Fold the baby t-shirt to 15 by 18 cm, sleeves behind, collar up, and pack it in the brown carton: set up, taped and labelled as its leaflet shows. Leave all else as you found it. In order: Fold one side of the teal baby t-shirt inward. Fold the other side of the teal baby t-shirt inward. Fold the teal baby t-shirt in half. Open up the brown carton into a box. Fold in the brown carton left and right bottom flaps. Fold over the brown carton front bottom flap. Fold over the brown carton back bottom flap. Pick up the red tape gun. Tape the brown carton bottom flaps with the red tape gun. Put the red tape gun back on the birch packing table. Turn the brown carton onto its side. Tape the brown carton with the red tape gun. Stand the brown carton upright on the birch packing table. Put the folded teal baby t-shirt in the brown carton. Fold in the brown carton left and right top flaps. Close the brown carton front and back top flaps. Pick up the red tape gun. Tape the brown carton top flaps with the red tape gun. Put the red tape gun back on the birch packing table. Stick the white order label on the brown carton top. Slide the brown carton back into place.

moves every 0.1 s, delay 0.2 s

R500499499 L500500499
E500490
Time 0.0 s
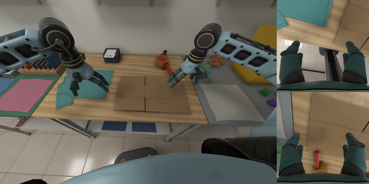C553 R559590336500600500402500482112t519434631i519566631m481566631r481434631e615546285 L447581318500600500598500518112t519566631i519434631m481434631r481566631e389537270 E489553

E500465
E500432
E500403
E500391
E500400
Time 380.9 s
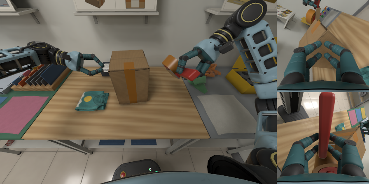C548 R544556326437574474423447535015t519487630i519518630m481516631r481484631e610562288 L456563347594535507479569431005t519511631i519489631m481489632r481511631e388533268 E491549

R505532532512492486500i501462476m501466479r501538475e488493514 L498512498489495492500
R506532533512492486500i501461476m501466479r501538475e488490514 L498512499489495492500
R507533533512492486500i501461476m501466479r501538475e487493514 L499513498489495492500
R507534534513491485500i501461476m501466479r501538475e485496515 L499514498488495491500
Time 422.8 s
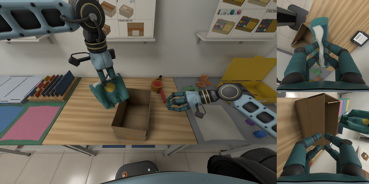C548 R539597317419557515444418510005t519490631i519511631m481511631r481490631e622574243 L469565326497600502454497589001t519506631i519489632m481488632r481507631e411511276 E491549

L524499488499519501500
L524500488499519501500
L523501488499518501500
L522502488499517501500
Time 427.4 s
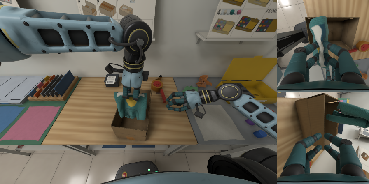C548 R539597317419557515444418510005t519490631i519511631m481511631r481490631e622574243 L494573312494600501518500598001t519506631i519489632m481489632r481507631e427513284 E491549

L498517493
L498518493
L498520493
L498521493
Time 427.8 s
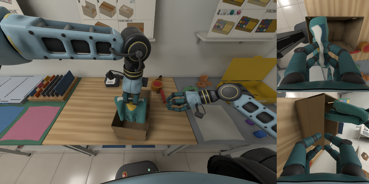C548 R539597317419557515444418510005t519490631i519511631m481511631r481490631e622574243 L494579311493600501518500598001t519506631i519489632m481489632r481507631e426514284 E491549

L498522493
L498522493
L498522493
L498522494
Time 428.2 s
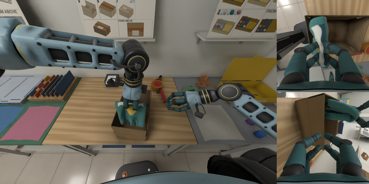C548 R539597317419557515444418510005t519490631i519511631m481511631r481490631e622574243 L494585309493600501518500598001t519506631i519489632m481489632r481507631e426515285 E491549

L498522495
L498523495
L499523496
L499523496
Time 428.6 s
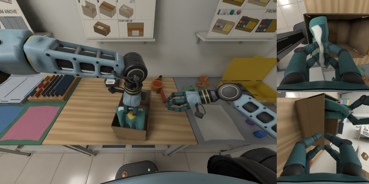C548 R539597317419557515444418510005t519490631i519511631m481511631r481490631e622574243 L493593307493600501518500598001t519506631i519489632m481489632r481507631e426518286 E491549

L499522496
L499523496
L498523497
L499523497
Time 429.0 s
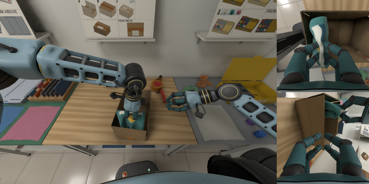C548 R539597317419557515444418510005t519490631i519511631m481511631r481490631e622574243 L493601306493600501518501598001t519506631i519489632m481489632r481507631e427520288 E491549

L499523497
L499522497
L499522499
L499522501
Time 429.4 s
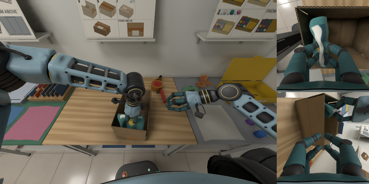C548 R539597317419557515444418510005t519490631i519511631m481511631r481490631e622574243 L493608306493600501518501598001t519506631i519489632m481489632r481507631e428524290 E491549

L500521504
L500515504
hold
hold
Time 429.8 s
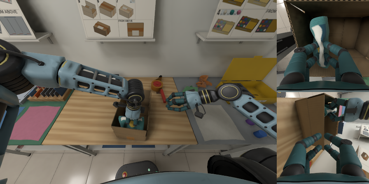C548 R539597317419557515444418510005t519490631i519511631m481511631r481490631e622574243 L493616306493600501518501598001t519506631i519489632m481489632r481507631e429527292 E491549

hold
hold
hold
hold
L500505504
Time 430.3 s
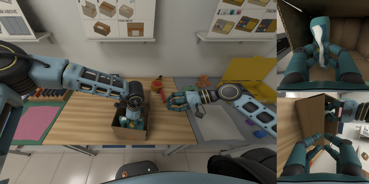C548 R539597317419557515444418510005t519490631i519511631m481511631r481490631e622574243 L493618307494600501518500598001t519506631i519489632m481489632r481507631e430528292 E491549

L501510509
L502513514
L502512516
L502509519
L503508520
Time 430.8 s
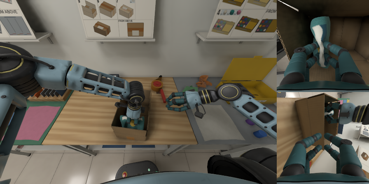C548 R539597317419557515444418510005t519490631i519511631m481511631r481490631e622574243 L494620310494600501518501598001t519506631i519489632m481489632r481507631e431530293 E491549

L503508521
L503509520
L503510520
L503511519
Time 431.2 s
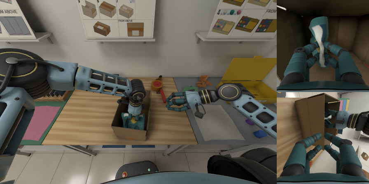C548 R539597317419557515443418510005t519490631i519511631m481511631r481490631e622574243 L495624316493600500518501598001t519506631i519489632m481489632r481507631e434534294 E491549

L503512518
L502513518
L502514517
L502515517
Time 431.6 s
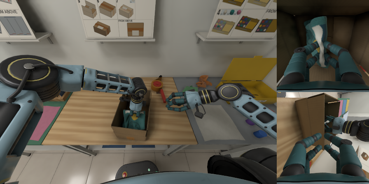C548 R539597317419557515444418510005t519490631i519511631m481511631r481490631e622574243 L496627323493600500518501598001t519506631i519489632m481489632r481507631e436538295 E491549

L502515516
L503516515
L502516514
L502517514
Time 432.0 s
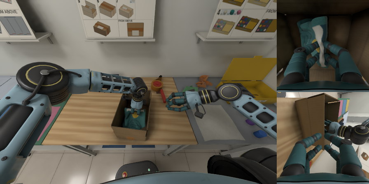C548 R539597317419557515443418510005t519490631i519511631m481511631r481490631e622574243 L497632329493600500518501598001t519506631i519489632m481489632r481507631e440543296 E491549

L501518513
L502518512
L501517510
L501517509
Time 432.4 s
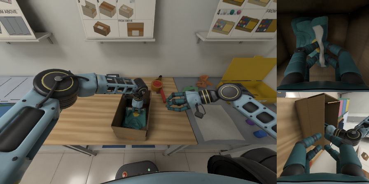C548 R539597317419557515443418510005t519490631i519511631m481511631r481490631e622574243 L498638334493600500518501598001t519506631i519489632m481489632r481507631e443549297 E491549

L501515507
L501515506
L500514505
L500513504e507516498
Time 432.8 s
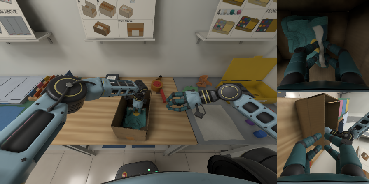C548 R539597317419557515444418510005t519490631i519511631m481511631r481490631e622574243 L499644337493600500518501598001t519506631i519489632m481489632r481507631e447554296 E491549

L499512503e505516498
L500511502
L500510501
L500508501
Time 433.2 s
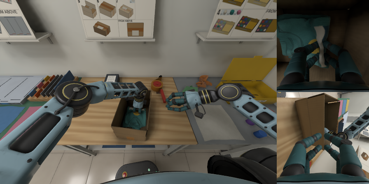C548 R539597317419557515444418510005t519490631i519511631m481511631r481490631e622574243 L499648339493600500518501598001t519506631i519489632m481489632r481507631e449559296 E491549

L499505500
L499503500
hold
hold
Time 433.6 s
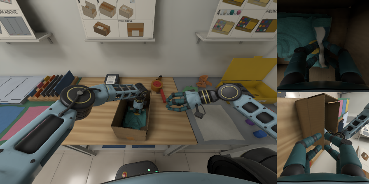C548 R539597317419557515444418510005t519490631i519511631m481511631r481490631e622574243 L499651340494600501518501598001t519506631i519489632m481489632r481507631e450562295 E491549

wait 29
L499500499502500500500t499474483
L499499500503500500500t499481488i500532479m500531480r500472481
L499498500505500499500t499499497i500511493m500510494r500494495
L499498500505500499500t499514500i500493499m500493499r500512500
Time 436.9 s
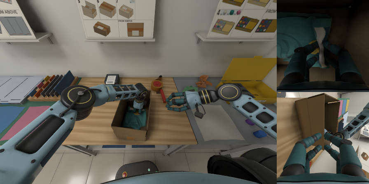C548 R539597317419557515444418510005t519490631i519511631m481511631r481490631e622574243 L499652340494600501518500598001t519506631i519489632m481489632r481507631e450562295 E491549

L499498501506500499500t499516500i500489499m500489499r500515500
L499498501505500499500t500516501i500486500m500488500r500515500
L500497501505500499500t500508500i500491500m500489500
L499497500505500499500t500501500i500497500r500503500
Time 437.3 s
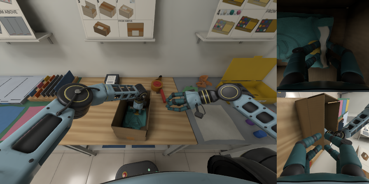C548 R539597317419557515444418510005t519490631i519511631m481511631r481490631e622574243 L499651341494600506518495598015t519516630i519485631m481484630r481515631e449560296 E491549

L499497500506500499500r500499500
L499498500506500499500m500497501
L500497501505500499500m500499501
L500497501505500499500m500500501
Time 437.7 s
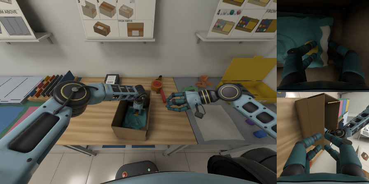C548 R539597317419557515444418510005t519490631i519511631m481511631r481490631e622574243 L499650341495599512518489598029t519523630i519477631m481475630r481523631e447558296 E491549

Lm500501501
Lm500503500
Lm500504500
Lm500504500
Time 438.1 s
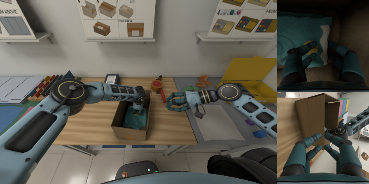C548 R539597317419557515444418510005t519490631i519511631m481511631r481490631e622574243 L500650342496598518518483597029t518522630i519478631m481474631r481522631e446557296 E491549

Lm500504500
hold
Lm500501500
hold
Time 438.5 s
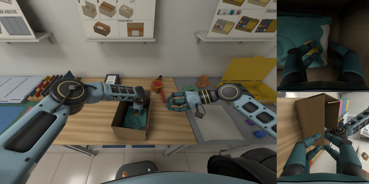C548 R539597317419557515444418510005t519490631i519511631m481511631r481490631e622574243 L500650342497598518518483597029t518522630i519478631m481478631r481522631e446556296 E491549

L499498500501500500500m500499500
L499494501502500500500
L499489502504500499500
L500484503506500499500
L500480501
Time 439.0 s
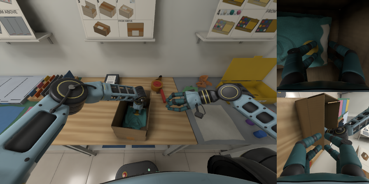C548 R539597317419557515444418510005t519490631i519511631m481511631r481490631e622574243 L500649343497598519518482597029t518522630i519478631m481478631r481522631e446556296 E491549

L499477498501500500500
L498475494497500500500
L498474491495500501500
L497474488494500501500
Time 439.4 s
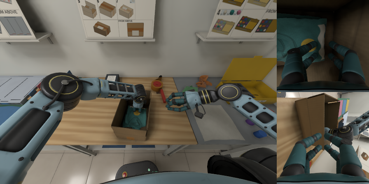C548 R539597317419557515444418510005t519490631i519511631m481511631r481490631e622574243 L500643343497597523518478596028t518522630i519478631m481478631r481522631e444551297 E491549

L497474486494500501500
L497475486493500501500
L497475486493500501500
L497475486492500501500
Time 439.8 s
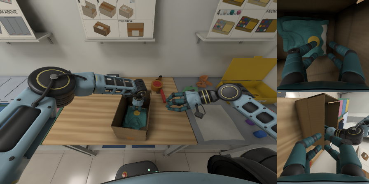C548 R539597317419557515444418510005t519490631i519511631m481511631r481490631e622574243 L499634340496598517518484597028t518522630i519478631m481478631r481522631e441546297 E491549

L497475486492500502500
L497476486493500502500
L497478487493500501500
L497481488494500501500
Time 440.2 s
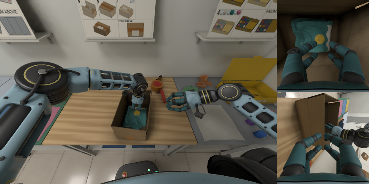C548 R539597317419557515444418510005t519490631i519511631m481511631r481490631e622574243 L498626335495599509518492598028t518522630i519478631m481478631r481522631e439542296 E491549

L497485490495500501500
L498490492496500501500
L499494495
hold
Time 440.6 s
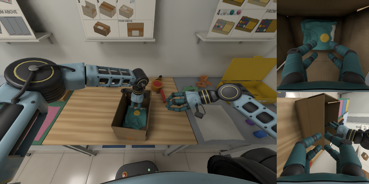C548 R539597317419557515444418510005t519490631i519511631m481511631r481490631e622574243 L498620332493600503518499598028t518522630i519478631m481478631r481522631e438540296 E491549

hold
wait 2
Re496510501
Re492521500
Re487531500
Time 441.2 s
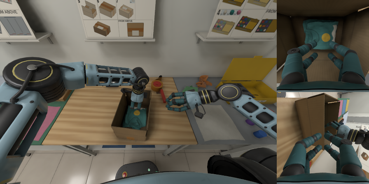C548 R539597317419557515444418510005t519490631i519511631m481511631r481490631e622574243 L498620331493600501518500598028t518522630i519478631m481478631r481522631e438539296 E491549

R499499499e485533501 L499499499t500495501i500505501m500507500r500495501
R498498501499501499500e488524505 L499496498t500489501i500511501m500512500r500489501
R497498504497503498500e493513509 L498492497t500489500i500511500m500508499r500489500
R495497507496506497500 L498489496t500494500i500506500m500506500r500494500
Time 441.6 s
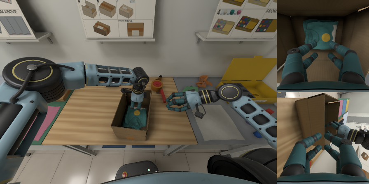C548 R539597317419557515444418510005t519490631i519511631m481511631r481490631e618582243 L498619331493600501518500598027t518521631i519478631m481479631r481521631e438539296 E491549

R494497508495507496500 L498487495t500497499i500504499m500505499r500496499
R493496510494509495500 L498485493t500492497i500512495m500513495r500488495
R492496511493509495500 L498483492t500497499i500505498m500504498r500495498
R491496513492511494500 L498481491t500493498i500510496m500509496r500490496
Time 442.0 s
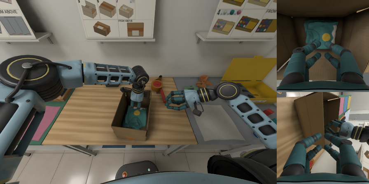C548 R538596319422560516442420516005t519490631i519511631m481511631r481490631e617584246 L497617330493600501518500598008t518512631i519488631m481488631r481512631e437538295 E491549

R490496515492511494500 L497481490t500503502i500496502m500496502r500503502
R488496516492513493500 L497481489
R488496517491514493500e506457534 L497483487t500503501
R489497519490515493500e497478536 L497485485501500499500r500502501e493486495
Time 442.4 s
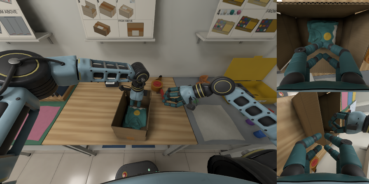C548 R536596324428566519440426529005t519490631i519511631m481511631r481490631e620576254 L497611328493600501518500598000t518507630i519494629m481493629r481507629e435534294 E491549

R489497520489516492500e486508538 L496488483502500499500
R487497520489516492500 L496490480503499498500
R484497520489515491500 L496491479503499498500
R483497520489515491500 L496492477504499497500
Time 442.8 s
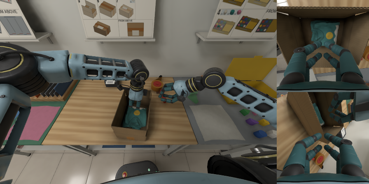C548 R533595330437574522440435547005t519490631i519511631m481511631r481490631e621567265 L496606324494600502518499598004t518510631i519490631m481490631r481510631e432529293 E491549

R483497520489516491500 L496493475504499497500
R483497519490516491500 L496493473504499497500
R483498519490516491500 L496494471503499498500
R483499519490516492500e467500537 L496494471503499498500
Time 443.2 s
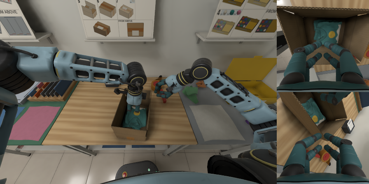C548 R528595337448583521444448565005t519490631i519511631m481511631r481490631e611577279 L495604317497600507517494598004t518510631i519490631m481490631r481510631e428525290 E491549

R483499519489516492500e467496535 L496495471504499497500
R483500520489516492500 L496496471504499497500
R483500520489515491500 L496497471504499497500
R482501519489515491500 L496498472503499498500
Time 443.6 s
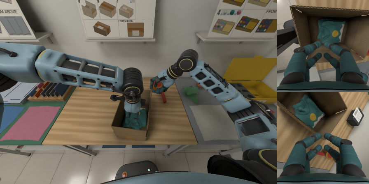C548 R523595344460590519453462580005t519490631i519511631m481511631r481490631e601578291 L494602308499599511515489598004t518510631i519490631m481490631r481510631e424521288 E491549

R482502519490515491500 L496499472502499498500
R482503519490516492500 L496500471
R481504519490516492500 L496502469
R481505519489516492500e461486520 L496504468
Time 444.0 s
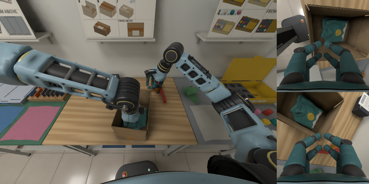C548 R518596350472595512465478591005t519490631i519511631m481511631r481490631e589576301 L494601299502599516514484598004t518510631i519490631m481490631r481510631e422518285 E491549

R480506519489516491500e461480519 L495505468
R479506518490516491500e460478517 L495507469
R478507518490515492500 L496508472
R478507517490515492500 L497509477
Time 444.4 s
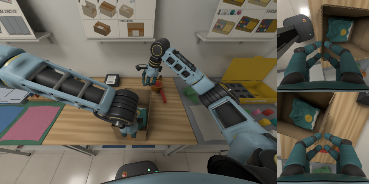C548 R513598357482598504480493598005t519490631i519511631m481511631r481490631e576572308 L492602290502599516514484598004t518510631i519490631m481490631r481510631e421517284 E491549

R477509516490514493500 L498509482
R475512515491514493500 L499510489
R472516513493512494500 L499511494
R476520510494510495500 L499513497
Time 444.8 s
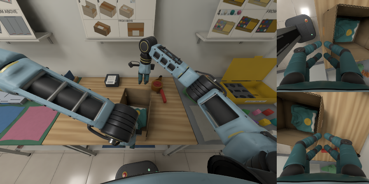C548 R506600363492599493497506600005t519490631i519511631m481511631r481490631e561565312 L491605282502599516514484598004t518510631i519490631m481490631r481510631e423516284 E491549

R481522506495508496500 L500515499
R490523502497506497500 L500516500
R495523499 L501515501
R499521497 L501514501
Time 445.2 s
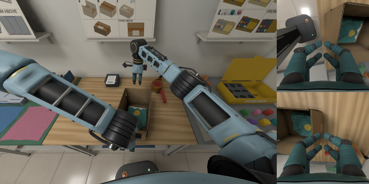C548 R498606367497599485510515598005t519490631i519511631m481511631r481490631e543559311 L491609280502599515514484598004t518510631i519490631m481490631r481510631e425517285 E491549

R501519496 L501512501
R501513497 L501508500
R501507497
L500501499
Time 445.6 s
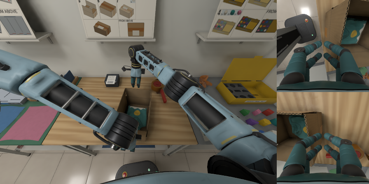C548 R497613367498599484514516598005t519490631i519511631m481511631r481490631e539561310 L491614281502599515514485598004t518510631i519490631m481490631r481510631e427520287 E491549

Le501497499
hold
hold
hold
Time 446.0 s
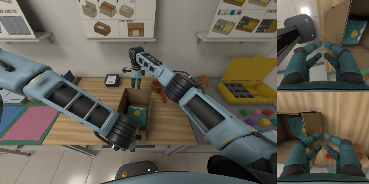C548 R497615367498599484514516598005t519490631i519511631m481511631r481490631e540562310 L491615281503599515514484598004t518510631i519490631m481490631r481510631e427520288 E491549

hold
hold
L501500499
hold
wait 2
